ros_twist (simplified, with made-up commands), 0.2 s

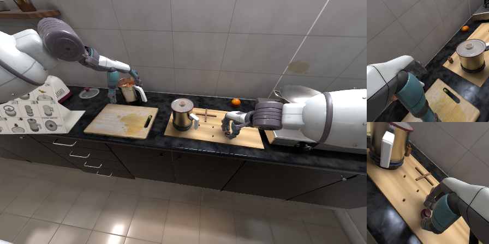R 649 -152 41, 0 0 -100, 94 35 0, 35, tips 21 30 153, 33 86 155, 9 86 155. L 647 351 233, 0 0 -100, -94 34 0, 119, tips 22 19 149, 30 -134 151, 6 -136 152. Base. Head 10 47. Camera 213 14 547, 67 12 -73, 17 -99 0

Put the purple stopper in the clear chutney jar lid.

right_twist: {linear: {x: 0.000, y: 0.000, z: 0.000}, angular: {x: 0.00, y: 0.00, z: 0.00}}
right_gripper: {position: 0.024}
right_thumb: {thumb_x: 0.000, thumb_y: 0.015, thumb_z: 0.000}
right_index: {index_x: 0.000, index_y: -0.015, index_z: 0.000}
right_middle: {middle_x: 0.000, middle_y: -0.015, middle_z: 0.000}
left_twist: {linear: {x: 0.000, y: 0.000, z: 0.000}, angular: {x: 0.00, y: 0.00, z: 0.00}}
left_gripper: {position: 0.119}
left_thumb: {thumb_x: 0.000, thumb_y: 0.000, thumb_z: 0.000}
left_index: {index_x: 0.000, index_y: 0.000, index_z: 0.000}
left_middle: {middle_x: 0.000, middle_y: 0.000, middle_z: 0.000}
cmd_vel: {linear: {x: 0.000, y: 0.000}, angular: {z: 0.00}}
head: {pan: 0.00, tilt: 0.00}
